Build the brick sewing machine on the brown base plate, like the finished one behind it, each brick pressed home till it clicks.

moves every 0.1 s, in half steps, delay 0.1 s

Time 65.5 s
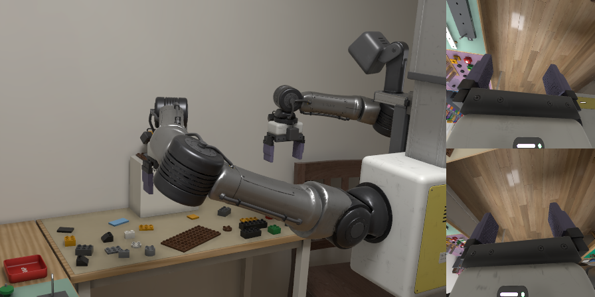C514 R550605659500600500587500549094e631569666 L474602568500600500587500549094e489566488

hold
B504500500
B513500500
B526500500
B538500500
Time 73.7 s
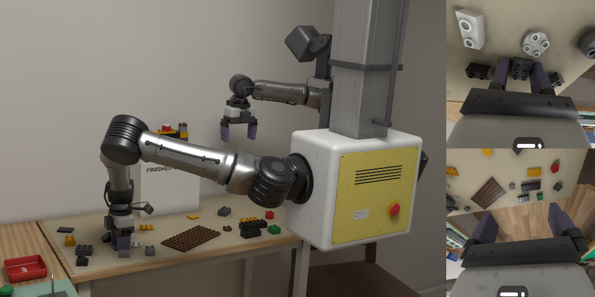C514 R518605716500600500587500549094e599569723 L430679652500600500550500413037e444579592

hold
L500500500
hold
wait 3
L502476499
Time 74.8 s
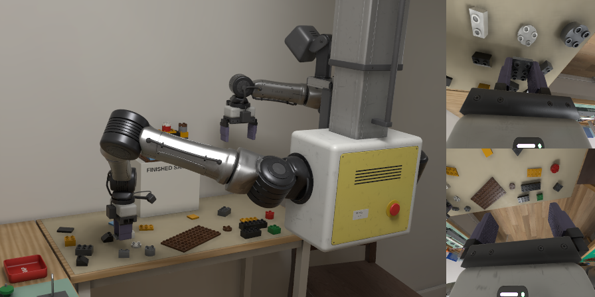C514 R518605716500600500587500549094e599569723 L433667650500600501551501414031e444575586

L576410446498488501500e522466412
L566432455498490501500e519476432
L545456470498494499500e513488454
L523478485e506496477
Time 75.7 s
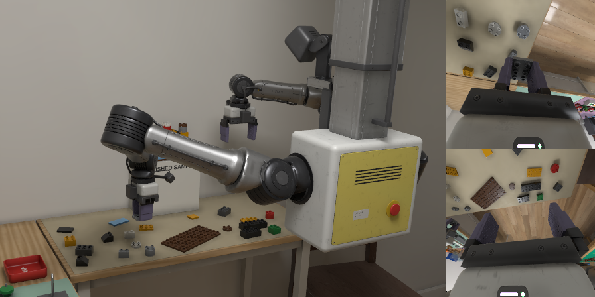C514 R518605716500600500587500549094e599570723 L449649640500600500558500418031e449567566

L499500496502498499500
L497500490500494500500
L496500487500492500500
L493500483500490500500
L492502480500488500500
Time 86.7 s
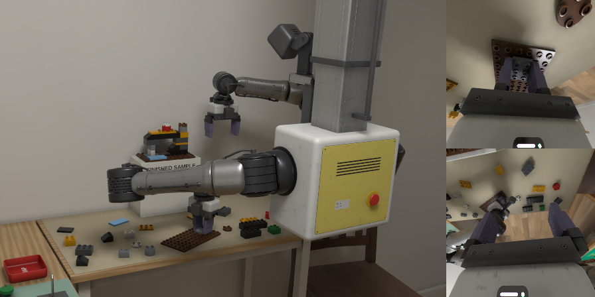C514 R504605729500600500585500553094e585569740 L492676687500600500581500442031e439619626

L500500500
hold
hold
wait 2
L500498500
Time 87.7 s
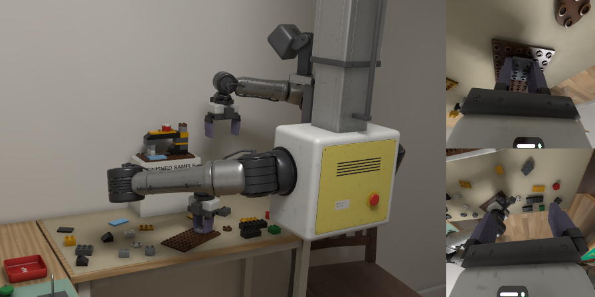C514 R504605729500600500585500553094e585569740 L492676687500600500581500442031e439619626

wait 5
L498502501
L498504501
L500506500
L500506500
L500512500
L500520500
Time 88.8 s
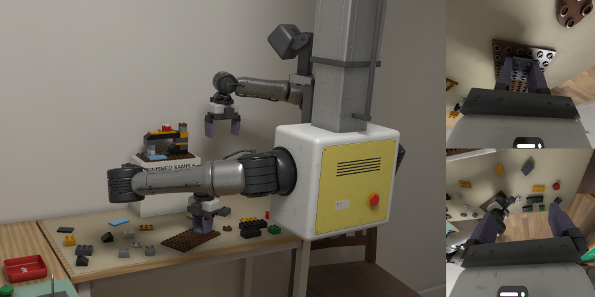C514 R504605729500600500585500553094e585569740 L492676687500600500581500442031e439619626

hold
hold
L502512499
L502504499
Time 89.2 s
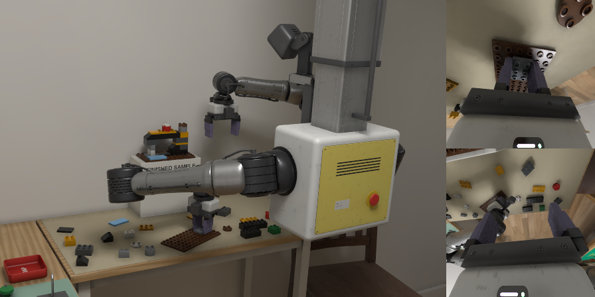C514 R504605729500600500585500553094e585569740 L492676687500600500581500441031e439620626

L501502498
hold
L500500500
L500500500
hold
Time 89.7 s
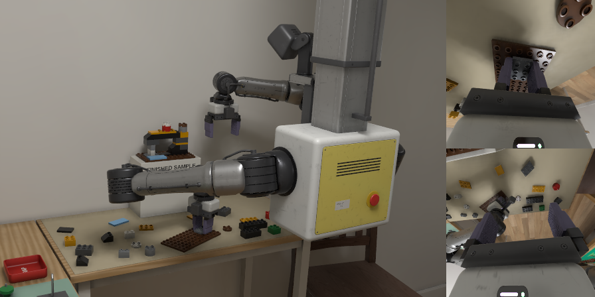C514 R504605729500600500585500553094e585569740 L492676687500600500581500442031e439620626

hold
L500498500
hold
L500496500
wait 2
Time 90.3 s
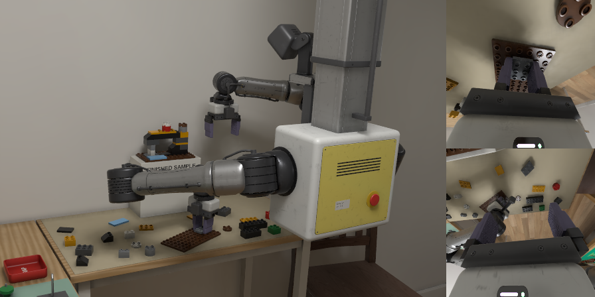C514 R504605729500600500585500553094e585569740 L492676687500600500581500442031e439619626

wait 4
L502500499
L502502499
L502504499
L500506500
L500508500
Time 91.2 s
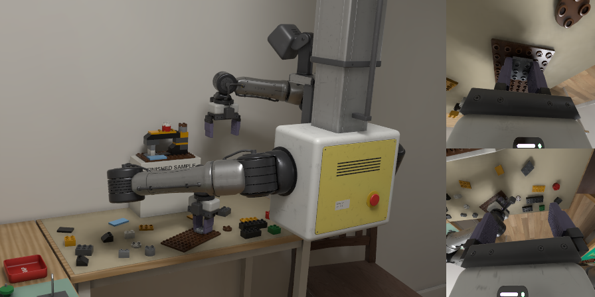C514 R504605729500600500585500553094e585569740 L492676687500600500581500442031e439620626

L500512500
L500520500
hold
hold
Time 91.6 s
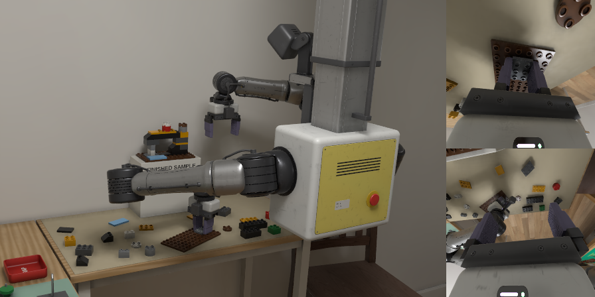C514 R504604729500600500585500553094e585569740 L492676687500600500581500442031e439620626

L500510500
L500502500
L500500500
hold
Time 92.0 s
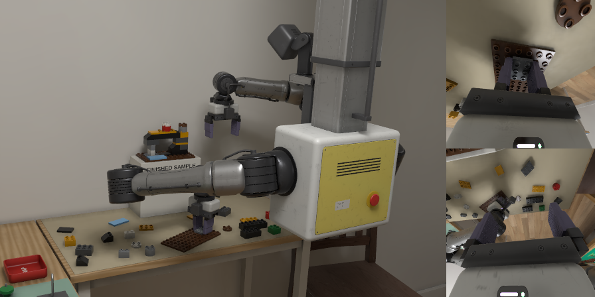C514 R504605730500600500585500553094e585570740 L492676687500600500581500442031e439620626

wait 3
L500498500
L500496500
L500496500
hold
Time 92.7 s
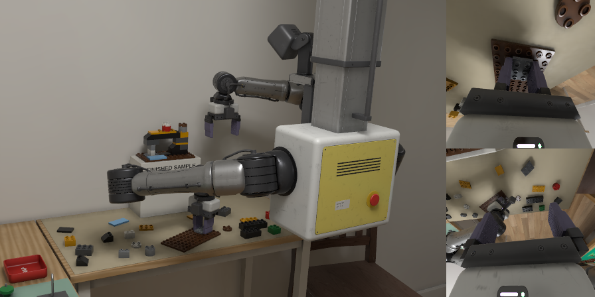C514 R504605729500600500585500553094e585569740 L492676687500600500581500442031e439620626

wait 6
L498502501
L498504501
L500506500
L500506500
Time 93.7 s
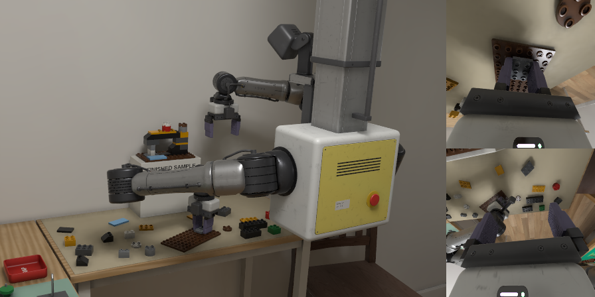C514 R504605729500600500585500553094e585569740 L492676687500600500581500442031e439620626

L500512500
L502520499
L501522498
L501520498
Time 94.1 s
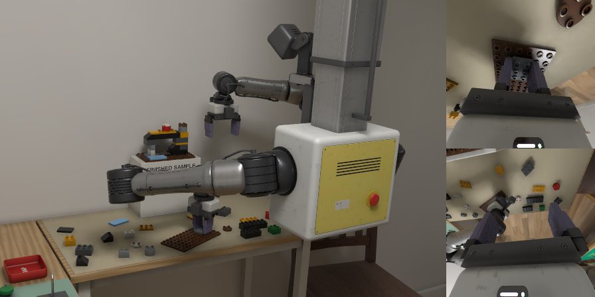C514 R504604729500600500585500553094e585569740 L492676687500600500581500441031e439620625

L501512498
L501504498
L501502498
hold
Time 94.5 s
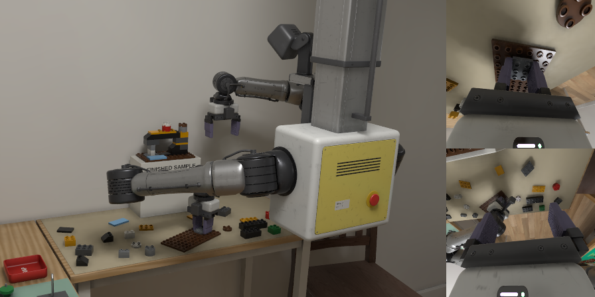C514 R504605730500600500585500553094e585570740 L492676687500600500581500442031e439620625

hold
L500500500
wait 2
L500498500
hold
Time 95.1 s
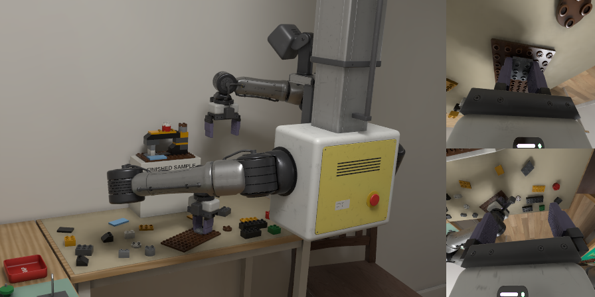C514 R504605729500600500585500553094e585569740 L492676687500600500581500442031e439620626

L500496500
hold
hold
hold
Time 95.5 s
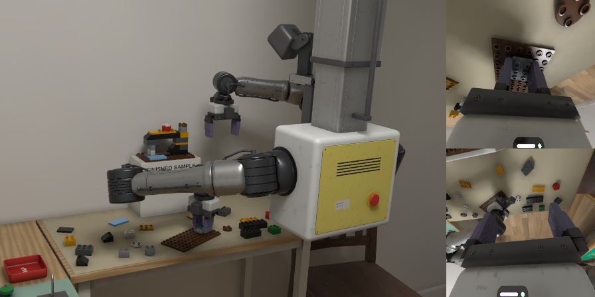C514 R504605729500600500585500553094e585569740 L492676687500600500581500442031e439620625

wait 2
L501500502
Le499492504
L501502502
L500504500
L500506500
L500508500
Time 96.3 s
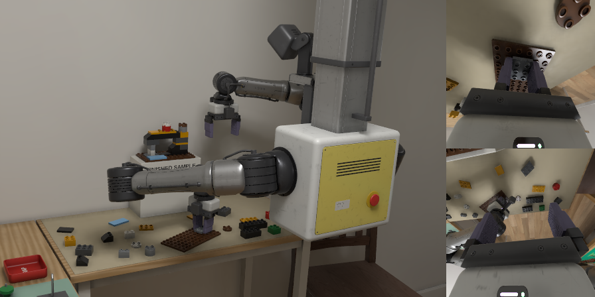C514 R504605729500600500585500553094e585570740 L492676687500600500581500442031e439619626

L500512500
L500520500
hold
hold
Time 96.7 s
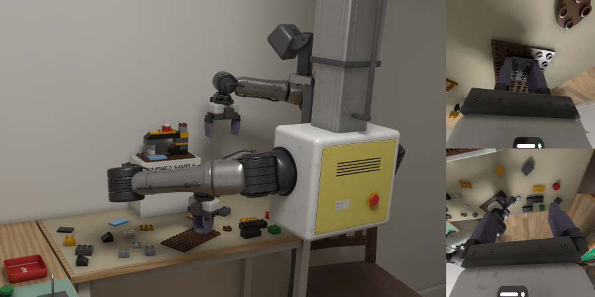C514 R504604729500600500585500553094e585569740 L492676687500600500581500442031e439619626

L500510500
L500502500
L500500500
hold
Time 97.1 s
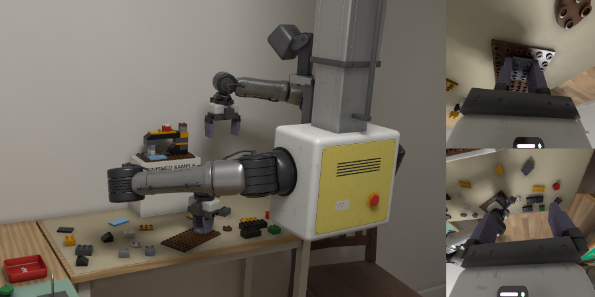C514 R504605729500600500585500553094e585570740 L492676687500600500581500442031e439619626

hold
hold
L500500500500500500513
hold
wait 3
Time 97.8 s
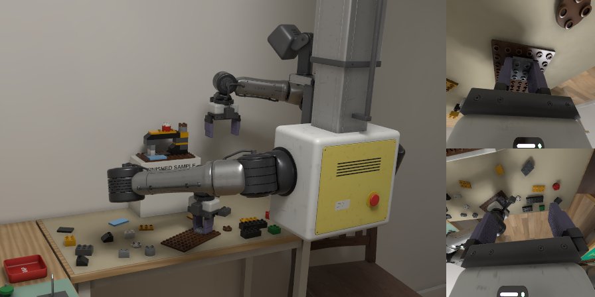C514 R504605729500600500585500553094e585570740 L492676687500600500581500442035e439619626

hold
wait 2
L500488500
L500478500500500500465
L500480500
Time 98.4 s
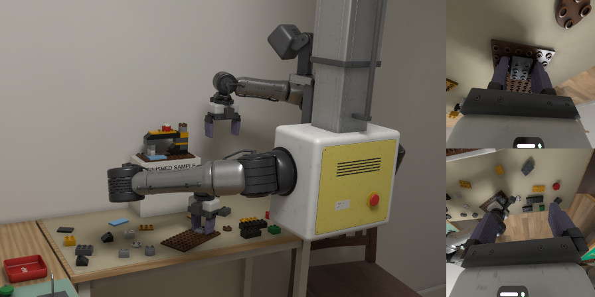C514 R504605729500600500585500553094e585570740 L492676687500600500581500442044e439619626

hold
hold
hold
hold
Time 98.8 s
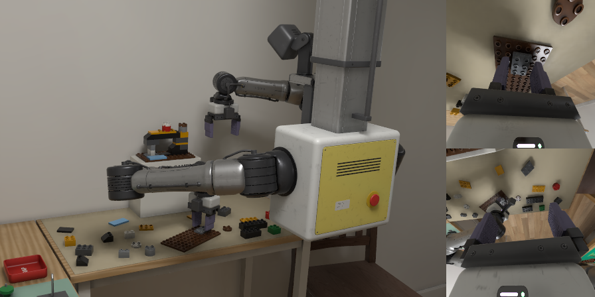C514 R504605729500600500585500553094e585570740 L492673687500600500581500442037e438618626

hold
hold
hold
hold
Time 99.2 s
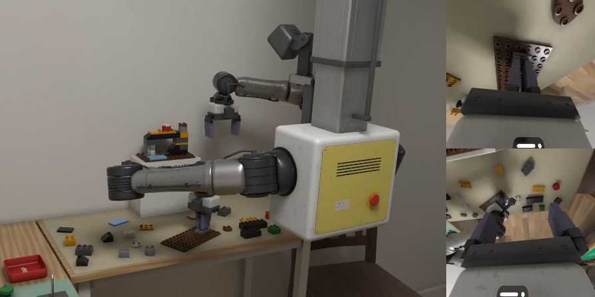C514 R504605729500600500585500553094e585570740 L492673687500600500581500442007e438618626

L500502500
L500508500
L500514500
L500518500
L500524500
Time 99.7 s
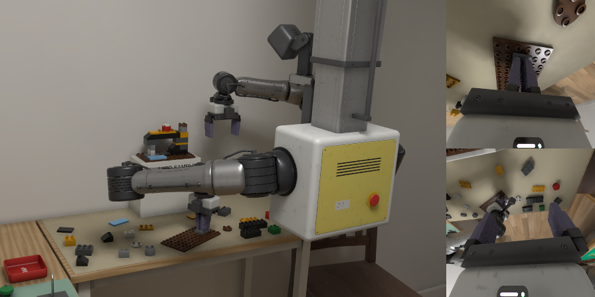C514 R504605729500600500585500553094e585569740 L492674687500600500581500442007e438618626

L500522500
hold
L502512499
L502504499
L502502499
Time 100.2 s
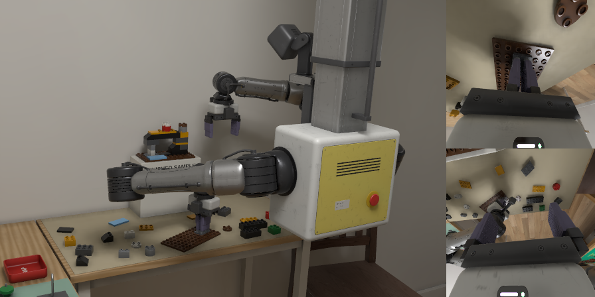C514 R504605729500600500585500553094e585570740 L492675687500600500581500442007e439619626

hold
hold
L485482498500504500500
L466464498500510500500
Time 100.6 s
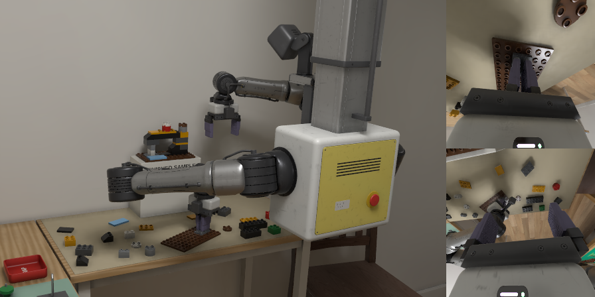C514 R504605729500600500585500553094e585570740 L492675687500600500581500441007e439619626

L432460495500520500500
L403470491500528500537
L376482491500532500500
L363494489500534500500e488476433
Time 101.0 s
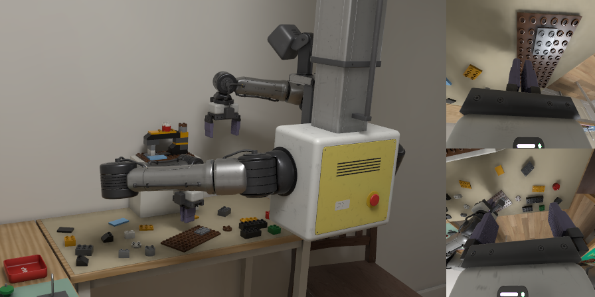C514 R504605729500600500585500553094e585570740 L476667686500600500571500429007e435613617

L355500489500536500500e491476442
L353500490501536502500
L355500489501536502500
L357500489500536500500
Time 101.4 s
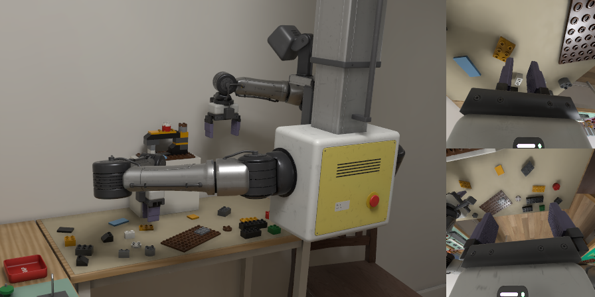C514 R504605729500600500585500553094e585570740 L445667684500600500550500414032e433609605

L355500489500536500500
L355500489501536502500
L355500489501536502500e500494521
L357502491501536502500
